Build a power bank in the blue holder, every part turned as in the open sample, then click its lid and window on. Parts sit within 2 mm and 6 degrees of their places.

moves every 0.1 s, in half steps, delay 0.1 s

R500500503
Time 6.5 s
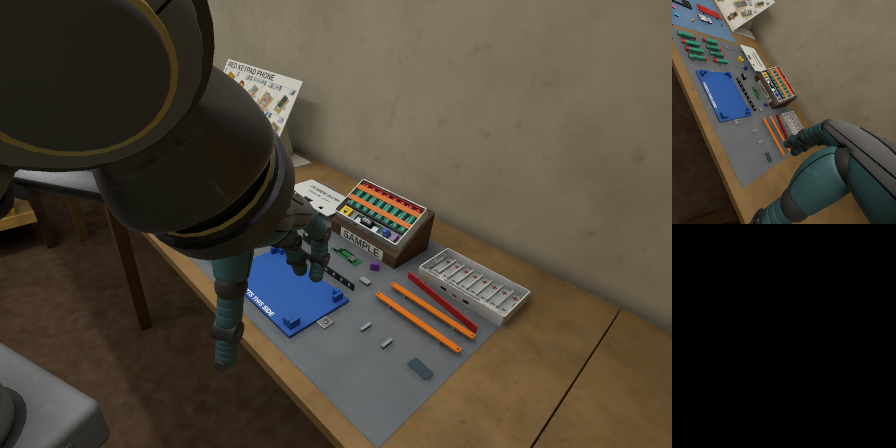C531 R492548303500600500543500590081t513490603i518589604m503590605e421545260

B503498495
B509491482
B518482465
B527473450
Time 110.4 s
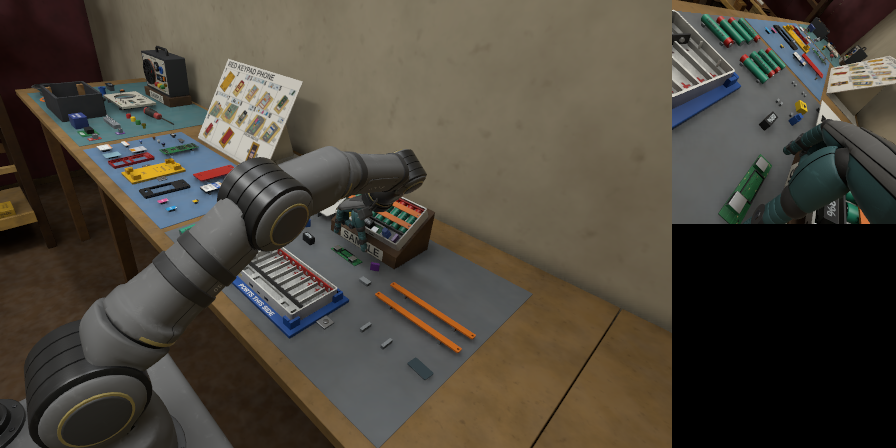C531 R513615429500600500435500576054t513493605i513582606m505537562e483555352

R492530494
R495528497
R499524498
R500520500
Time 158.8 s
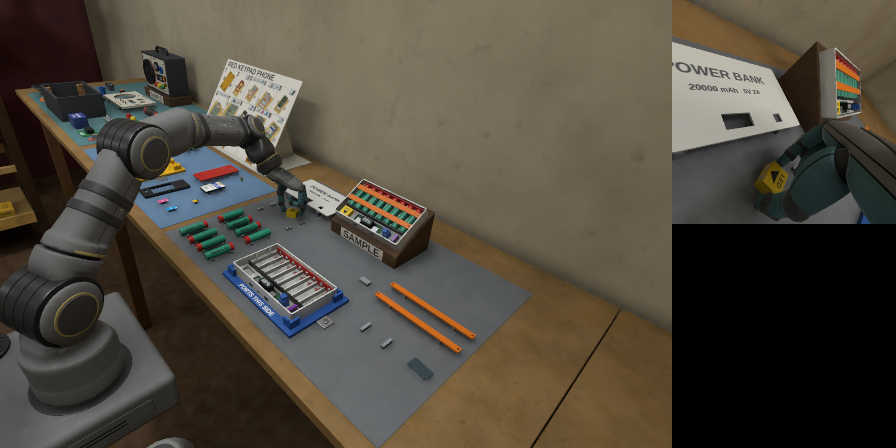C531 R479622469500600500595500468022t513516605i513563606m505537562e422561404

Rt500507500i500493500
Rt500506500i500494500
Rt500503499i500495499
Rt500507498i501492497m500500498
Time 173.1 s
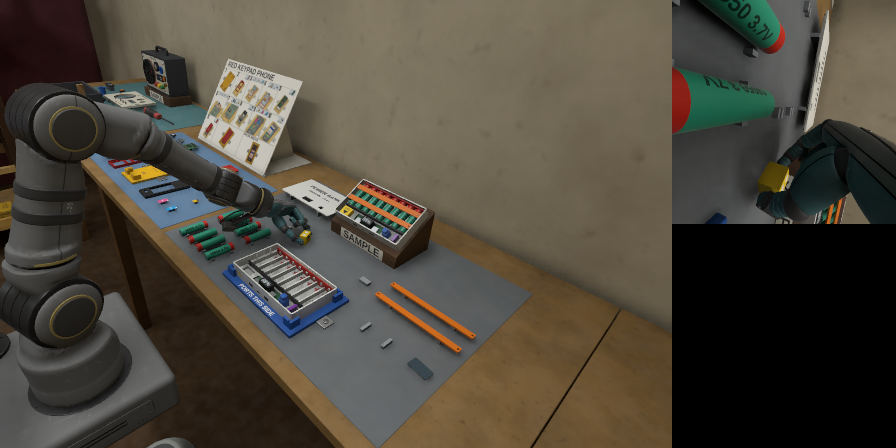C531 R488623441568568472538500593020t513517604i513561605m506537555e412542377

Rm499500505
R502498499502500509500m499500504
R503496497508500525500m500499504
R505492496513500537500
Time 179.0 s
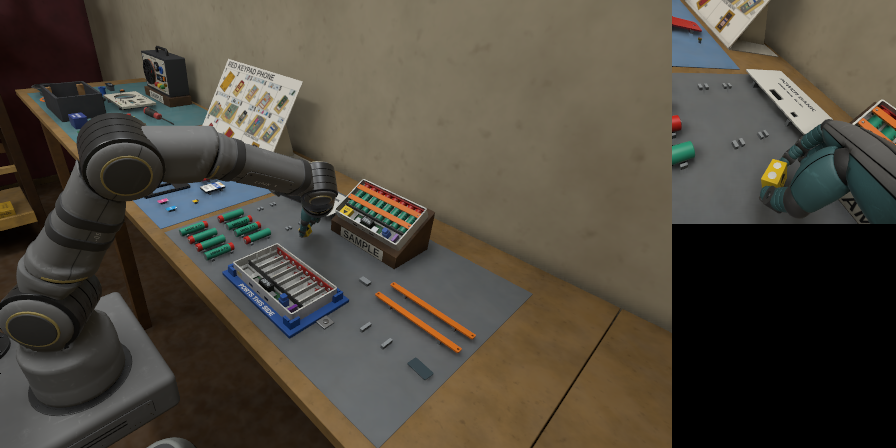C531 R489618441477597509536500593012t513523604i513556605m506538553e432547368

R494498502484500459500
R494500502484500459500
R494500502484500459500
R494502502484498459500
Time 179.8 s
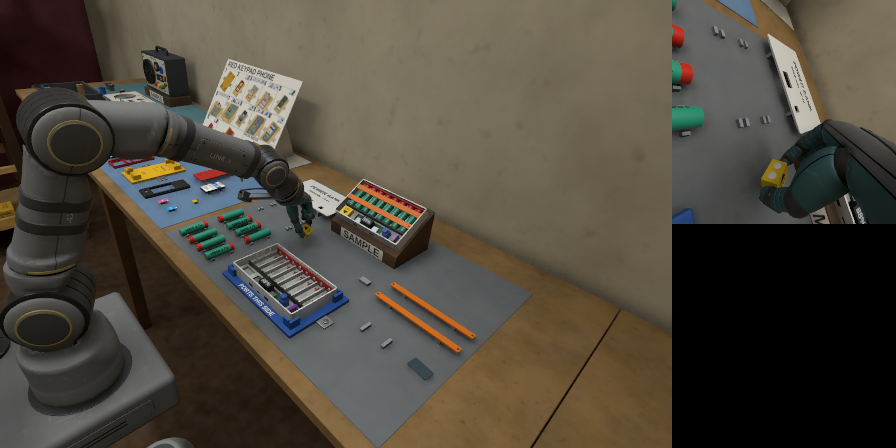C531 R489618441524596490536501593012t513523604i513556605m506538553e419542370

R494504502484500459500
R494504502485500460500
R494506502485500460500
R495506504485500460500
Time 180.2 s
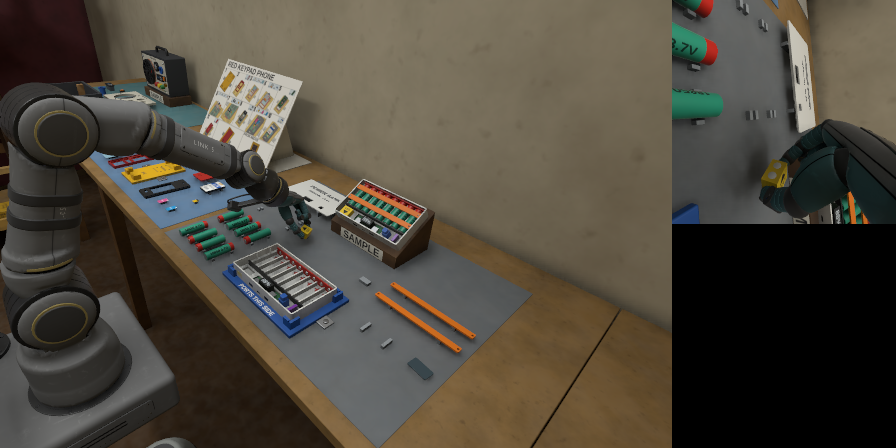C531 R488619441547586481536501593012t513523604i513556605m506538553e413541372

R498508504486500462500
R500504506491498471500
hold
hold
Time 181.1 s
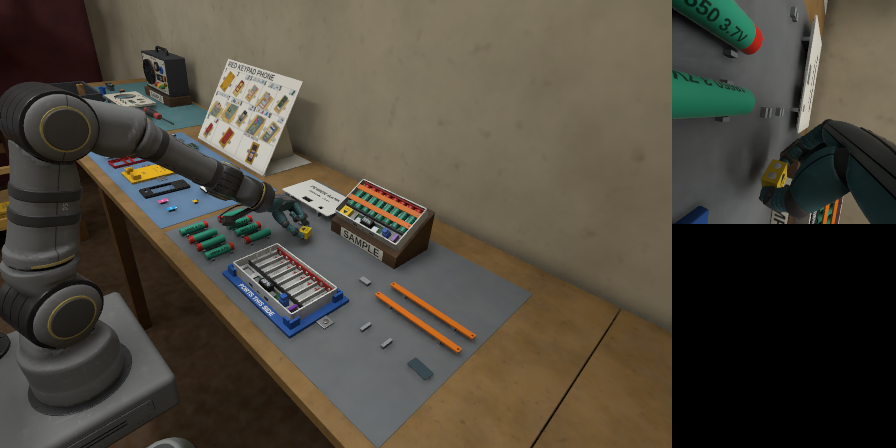C531 R488620441566570475535500593012t513523604i513556605m506538553e412542375

R502518496500500503500
R502516499
R502512499
R502508499
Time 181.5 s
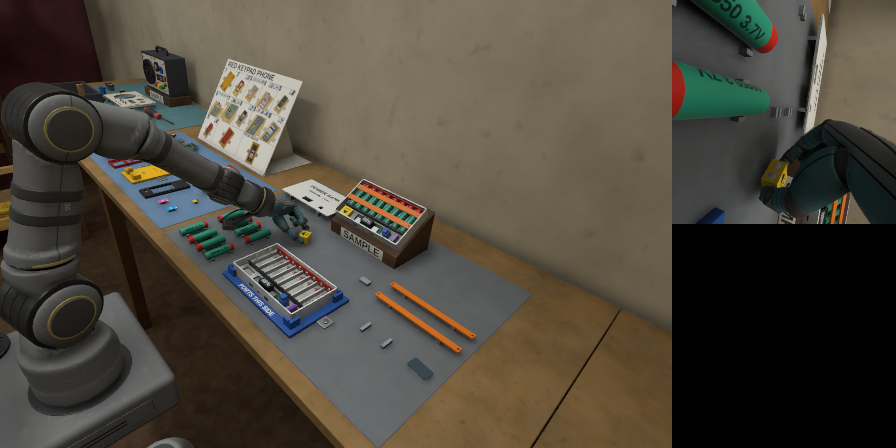C531 R488623441566571475536500593012t513523604i513556605m506538553e412542376

hold
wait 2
Rt500507498i501492498
Rt500502500i500497500
Rt500499500i500501500
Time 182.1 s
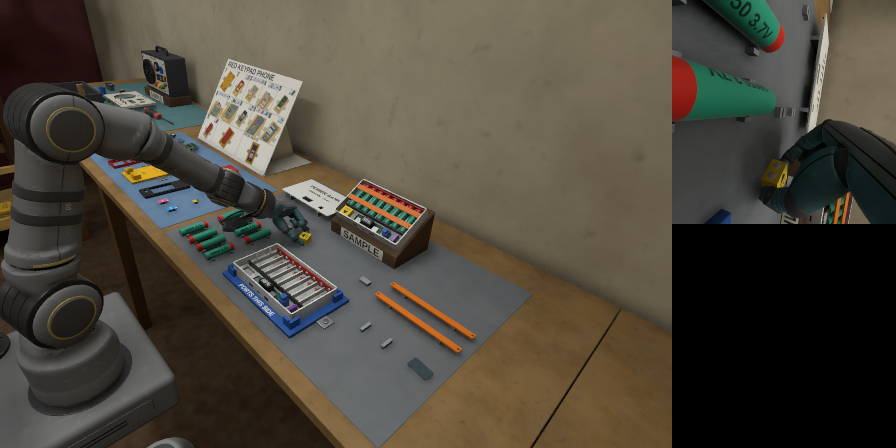C531 R488623441566571475536501593012t513523604i513556605m506538553e413542376

Rt500499500i500501500
Rt500499500i500502500
Rt500498500i500502500
Rt500496500i500504500
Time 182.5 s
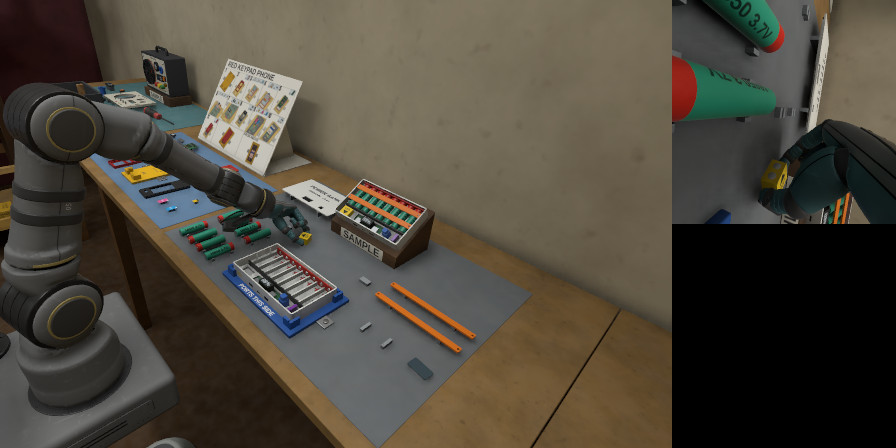C531 R488623441566571475535501593015t513521604i513558605m506538553e413542376

Rm500500501
Rt500496500i500503500m500499504
Rm500500505
R502500499501500502500i500501500m500500505
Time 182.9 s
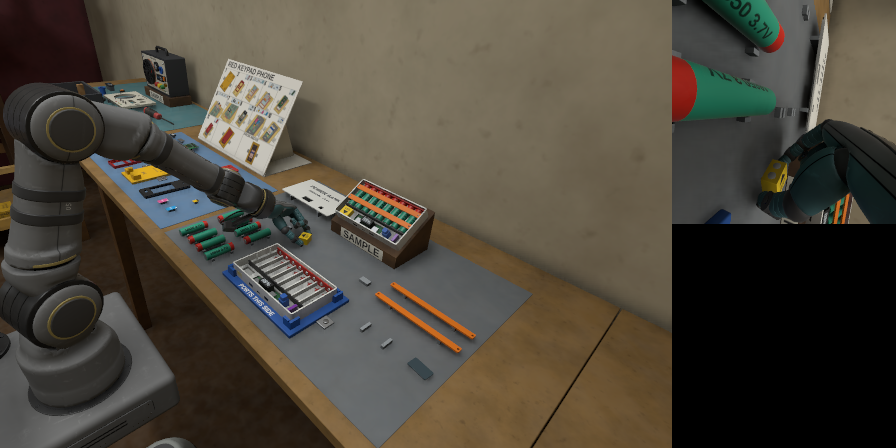C531 R488623441566571475535501593020t513517604i513562605m506538554e413542376

R503498497506500513500i500501500m500500505
R505494496509500526500
R506490498514502535500m500499503
R507488499515500537500
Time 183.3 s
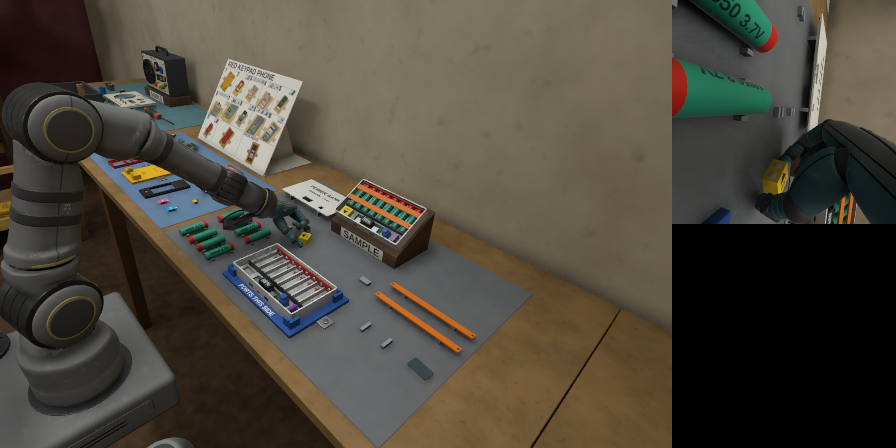C531 R488624440561576476536501593022t513516604i513563605m506537561e413542375

R507490499517500538500
R507492499517500538500
R507494499516500541500
R506494500516500541500
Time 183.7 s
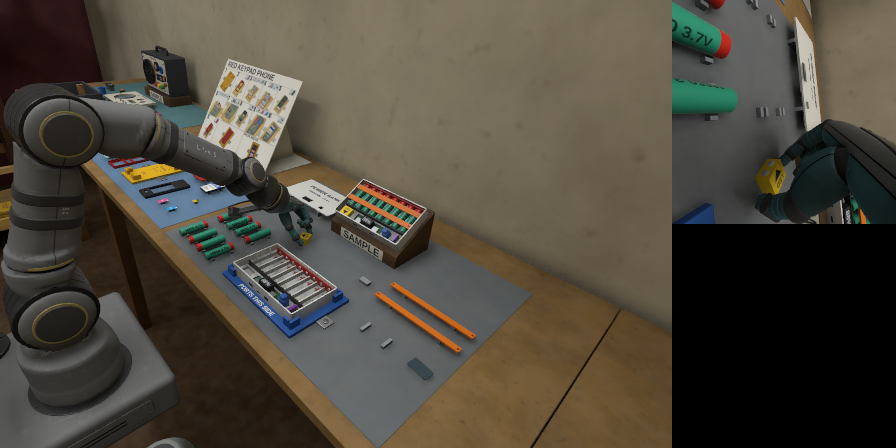C531 R489622440539591485536500593022t513515604i513563605m506536562e417542371

R504496499516500541500
R504498499516500541500
R504498499516500541500
R507500499517500538500
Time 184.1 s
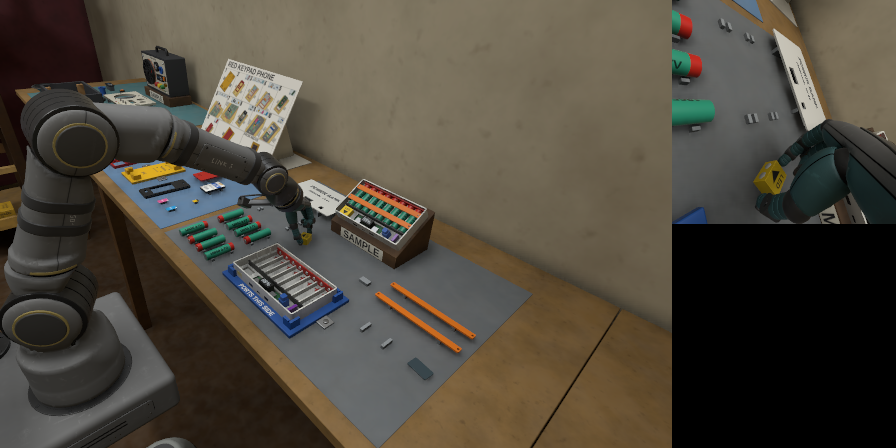C531 R489622440518598492536501593022t513515604i513563605m506536562e422543369

R504500499512500527500
hold
hold
hold
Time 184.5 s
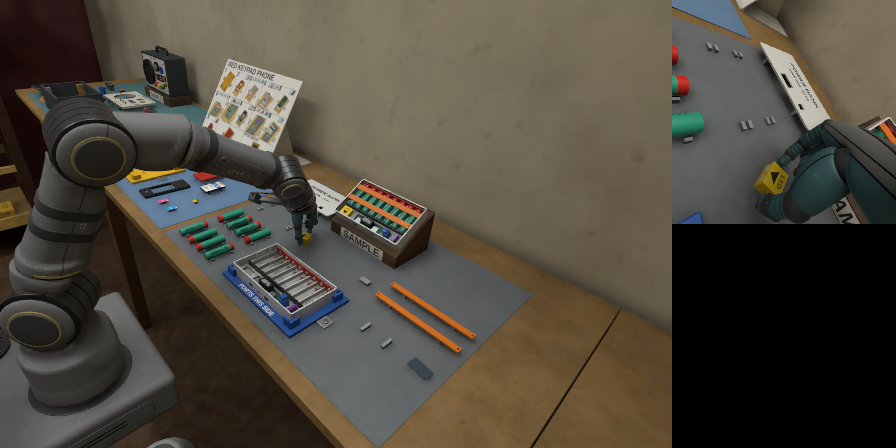C531 R489622441501600500536500593022t513515604i513563605m506536562e428545367

Rt500502500i500498500
Rt500507500i500492500
Rt500503500i500495500
Rt500505499i500495499m500500499
Rt500502500i500497500m499500500
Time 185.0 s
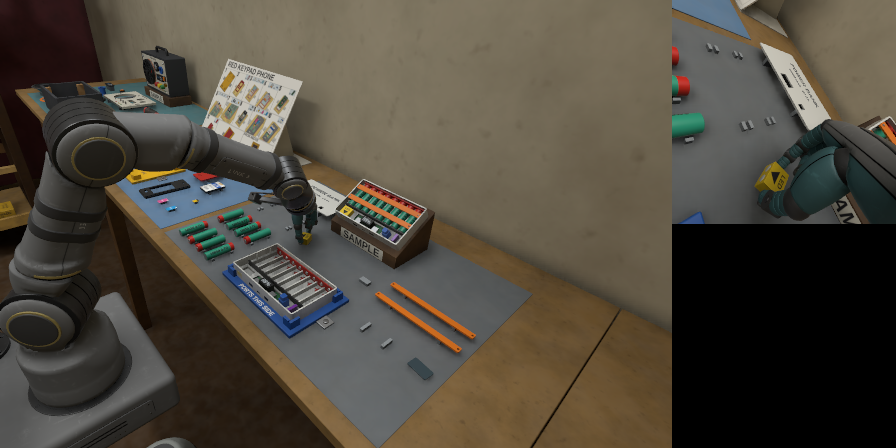C531 R489622441501600500536500593015t513520604i513558605m506536562e428545367

Rt500503500i500496500
Rt500501500i500498500
Rt500505499i501495498m500500499
Rt501509498i502491497m500500497
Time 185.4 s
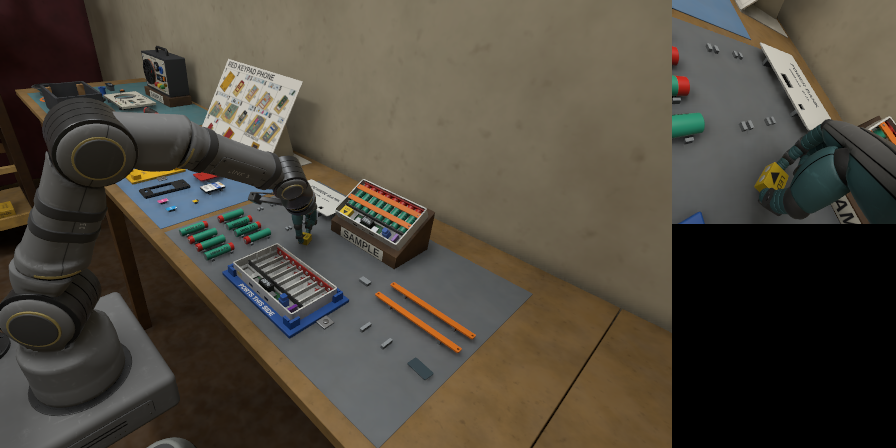C531 R489622441501600500536500593013t513521604i513557605m505536562e428545367

R503494500
R502488499t501510498i501491498m500500497
R496472493500494503500m500500497
R489460483498484504500
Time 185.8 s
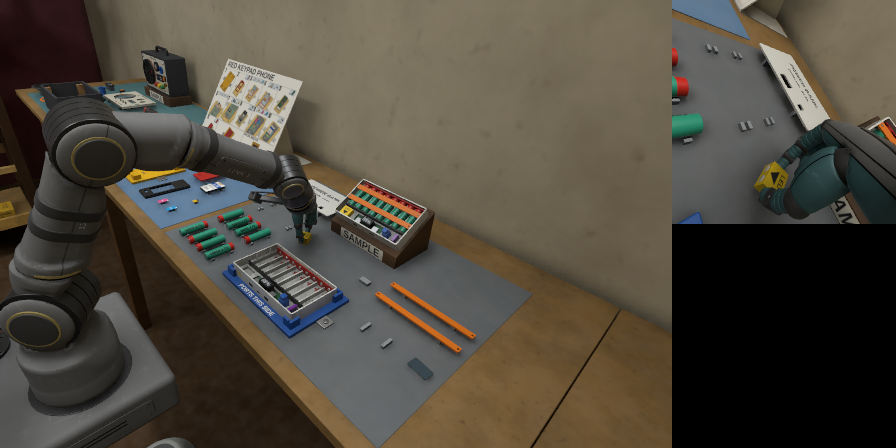C531 R489621440500600500536500593012t513522604i514556605m505536558e427545367

R480456470497472505500m500500497
R472464461495462504500
R468472453498456504500
R466478450500452506500m500500498
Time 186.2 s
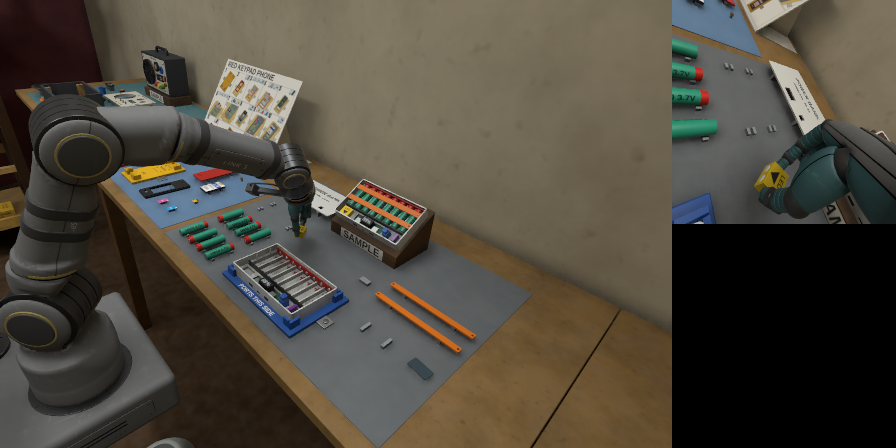C531 R486614436498600498523502597012t513522604i513556605m505536555e424543365

R465484449502452506500
R465486449504452505500
R466488450507454505500m500501499
R467490449511454507500
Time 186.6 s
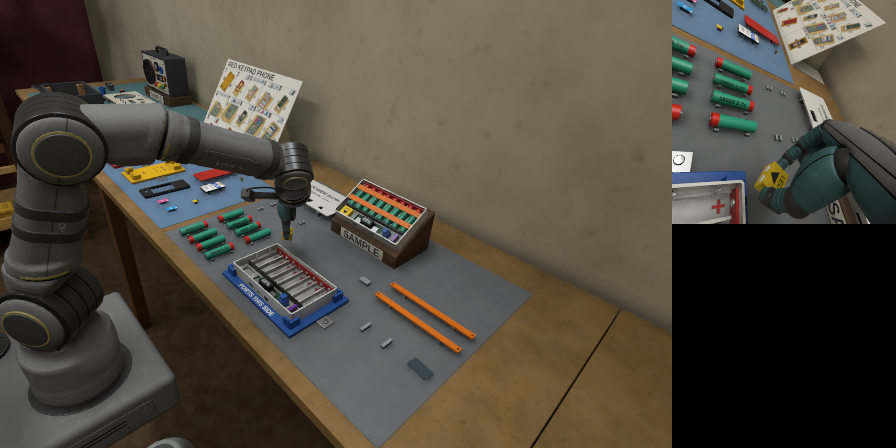C531 R478611426497600499490501600012t513522604i513556605m505536554e421542362

R469492451512454508500
R469494451513454510500
R469496451515456511500
R470498452516458513500e519506479
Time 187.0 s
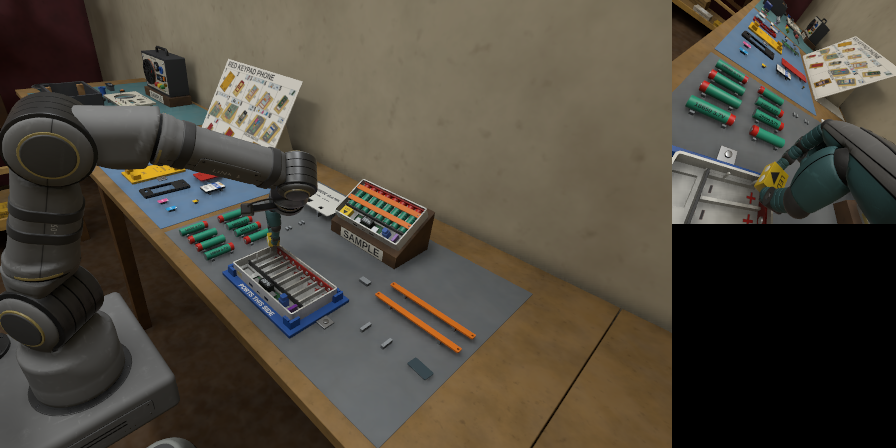C531 R472609417492600505463493593012t513522604i513556605m505537553e422542360

R470500452517458514500e524508479
R471502454517460517500
R474508457515462518500
R478514461515466518500
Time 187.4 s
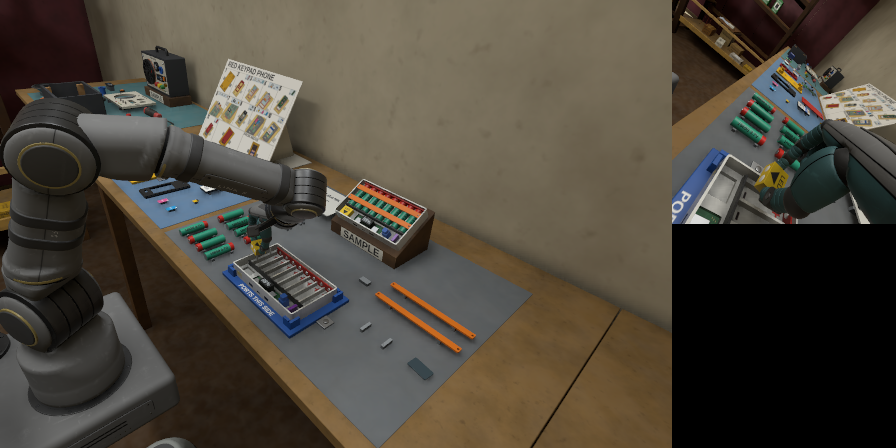C531 R467609409481598512442479579012t513522604i513556605m505537553e426544357

R487514475512478514500
hold
R497502497501496502500
hold
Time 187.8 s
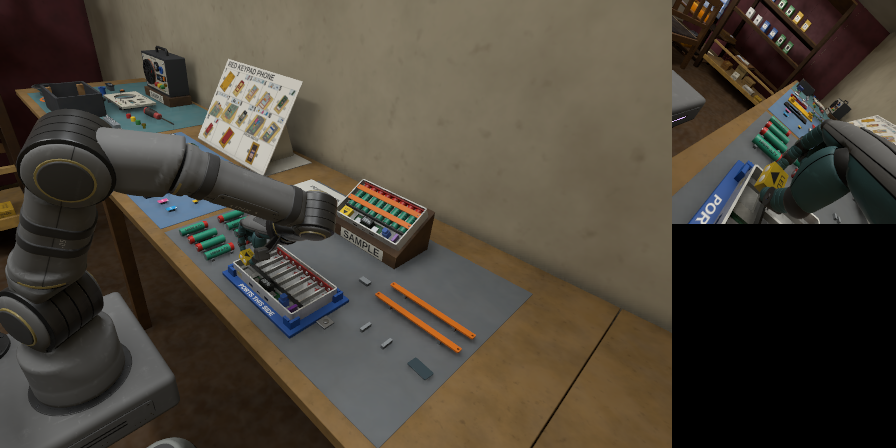C531 R464611405473595515435470570012t513522604i513556605m505537553e429545355

hold
R501510502500502497500
R498520501500504494500
R496526498
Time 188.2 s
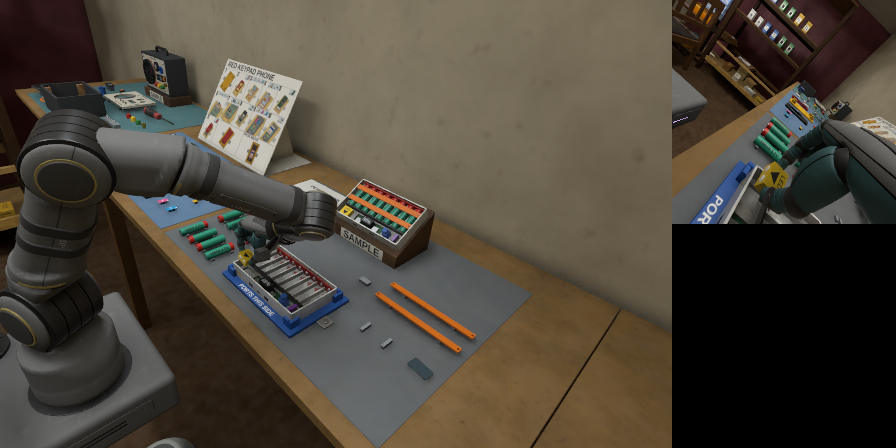C531 R464612405473595515434470569012t513522604i513556605m505537553e429545355

R496524498
R497520497
R499514498
R502508499
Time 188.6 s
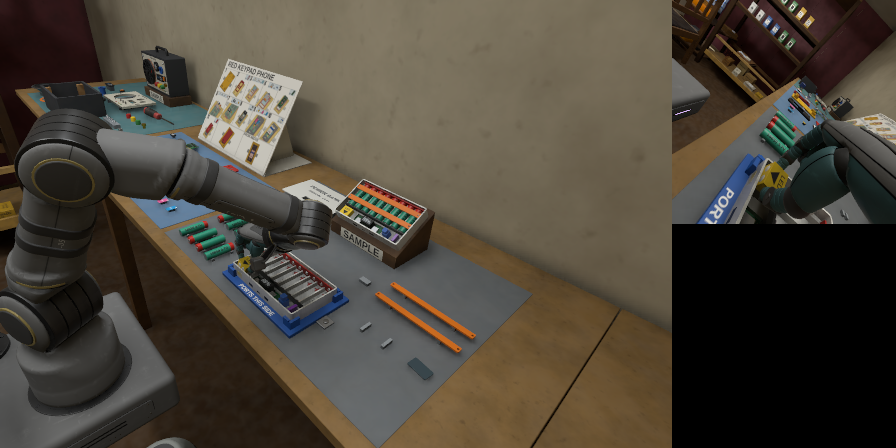C531 R463616405475596516435472570012t513522604i513556605m505537553e429545355

R504504499
R506502500
R506500500499500498500
R503500500502502493500
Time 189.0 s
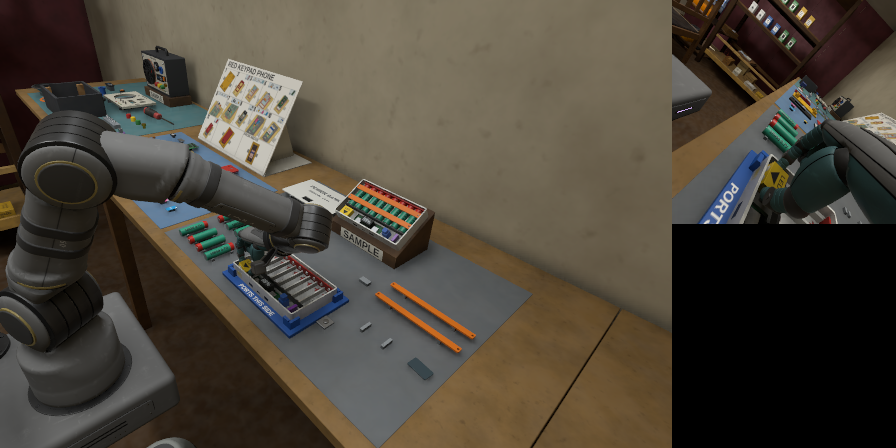C531 R464617405475596516435472570012t513522604i513556605m505537553e430546355

R499502498504504489500
R496504498507504486500
R496504498506504485500
R497504500504502489500
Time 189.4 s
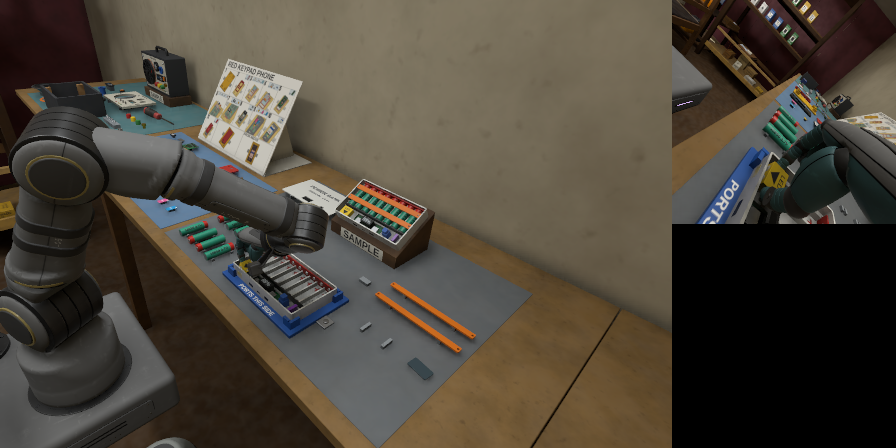C531 R463618404482597518434474571012t513522604i513556605m505537553e426544356

R498502501503502495500
hold
R500500500
hold
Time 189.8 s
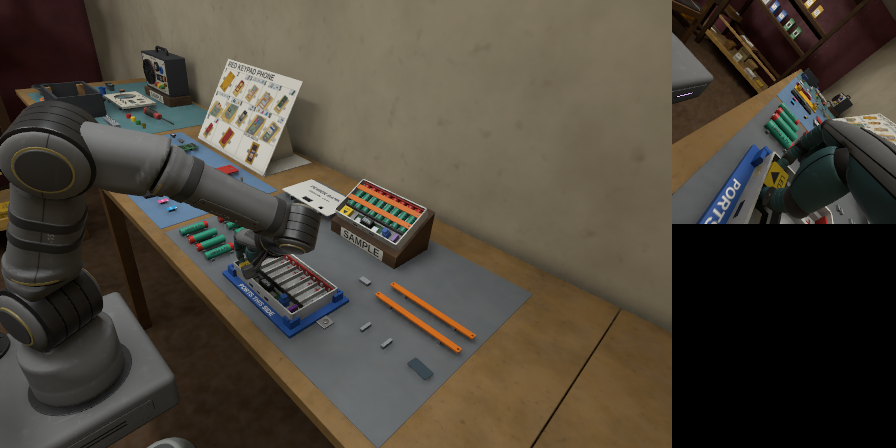C531 R463618405486597520434475571012t513522604i513556605m505537553e424543356

hold
hold
Rt501505499i500496499
Rt501500500i500499500
Rt500499500i500501500
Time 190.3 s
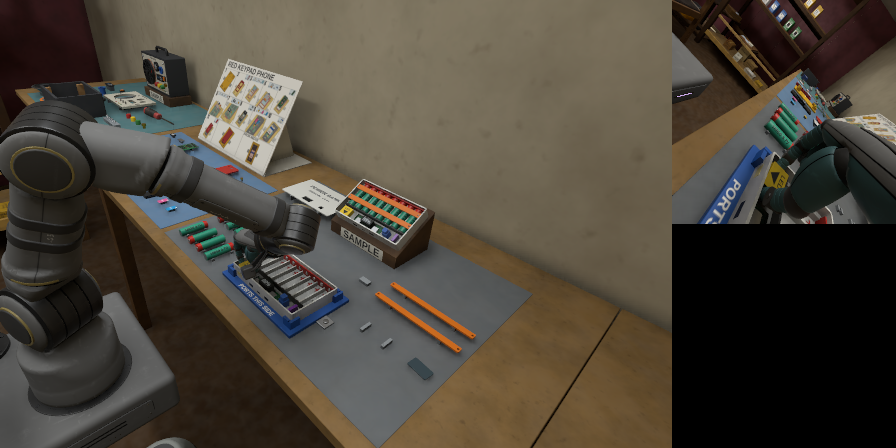C531 R463618405486597520434475571012t513522604i513556605m505537553e424543356

Rt500498500i500501500
Rt500498500i500502500
Rt500498500
Rt500498500i500502500
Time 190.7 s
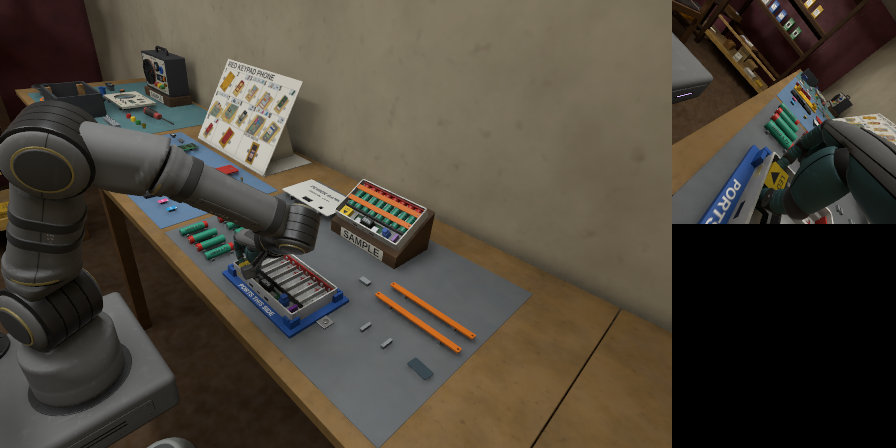C531 R463618404486597520434475571015t513520604i513557605m505537553e424543356

Rt500498500i500502500
R501498502t500498500i501503500
R501494502t500497500
R501488502i500503500
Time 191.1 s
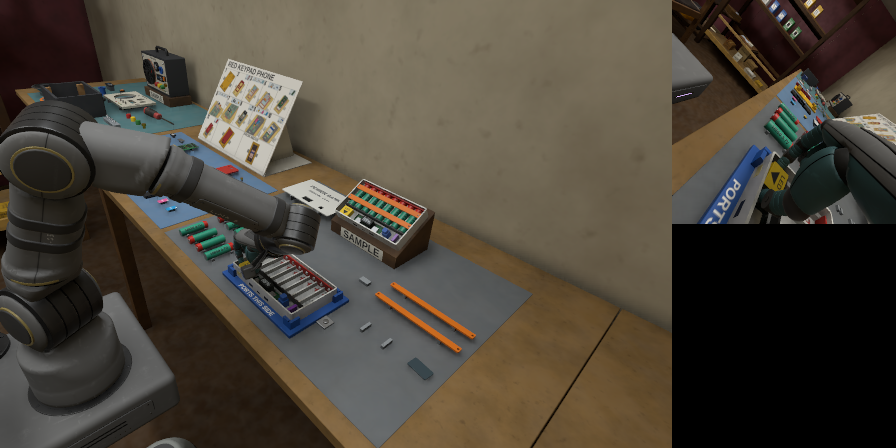C531 R463618405486597520434475571016t513519604i514558605m505537553e424543356

R500482500t500499500
R500474500t500501500i499501500
R500466500m500499504
R501468502m500499506
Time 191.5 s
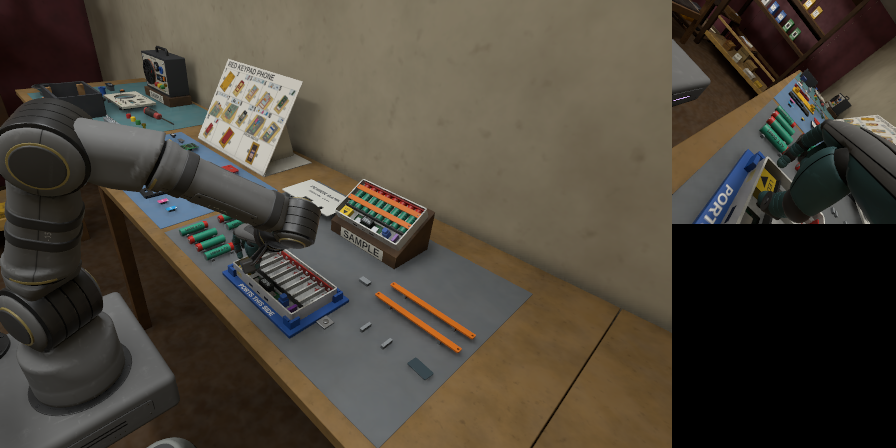C531 R463614405486597520434475571018t513518604i513560605m505537554e422542357

Ri500500501m500499507
Rt500500501m500500505
Rm500500504
Rm500500502
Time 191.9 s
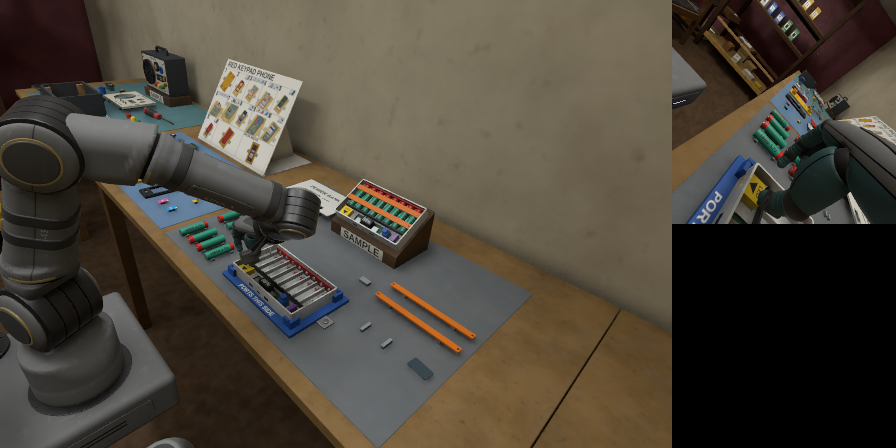C531 R463611405486597520434475571018t513518605i513561606m505536561e421542357

hold
Rt500499500i500501500m500501501
Rt500493501i501508501m500501510
Rt500483501i502517501m499510528
Rt500476499i505524499m499533540
Rt500478497i505519498m500552532
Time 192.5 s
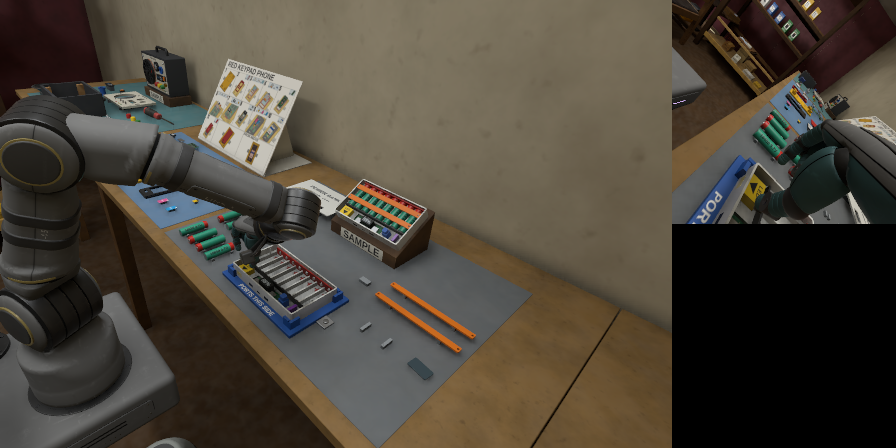C531 R463611405486597520434475571029t513512606i514569607m505537573e421542357

Ri505512497
Rm501526502
Rm501509499
hold
